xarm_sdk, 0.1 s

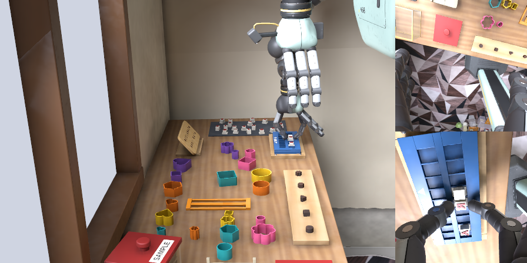R 260 -351 45, -2 0 -100, -98 22 2, 17, tips 0 -19 145, 23 102 130, 0 16 146, -23 102 130. L 417 356 409, 0 0 -100, 0 -100 0, 126, tips 0 76 145, 23 -74 147, 0 -74 147, -23 -74 147. Base. Camera 688 1465 726, -6 -94 -33, -100 8 -5
right.set_servo_cartesian([260.1, -351.3, 45.4, 178.7, -0.6, -102.4])
right.set_gripper_position(117)
right.move_thumb(0.0, -18.6, 144.9)
right.move_index(23.0, 101.5, 130.2)
right.move_middle(0.0, 16.4, 146.2)
right.move_ring(-23.0, 101.6, 130.1)
left.set_servo_cartesian([417.4, 356.5, 408.7, 180.0, 0.1, 0.0])
left.set_gripper_position(850)
left.move_thumb(0.0, 75.7, 144.9)
left.move_index(23.0, -74.1, 146.5)
left.move_middle(0.0, -74.1, 146.5)
left.move_ring(-23.0, -74.1, 146.5)
base.move(0.0, 0.0, 0.0)

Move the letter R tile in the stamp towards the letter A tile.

right.set_servo_cartesian([259.7, -350.9, 43.8, 178.7, -0.5, -102.4])
right.set_gripper_position(105)
right.move_thumb(0.0, -16.6, 144.9)
right.move_index(23.0, 102.4, 129.8)
right.move_middle(0.0, 15.4, 146.2)
right.move_ring(-23.0, 102.3, 129.5)
left.set_servo_cartesian([417.3, 356.6, 408.7, 179.9, 0.1, 0.0])
base.move(0.1, 0.1, 0.0)
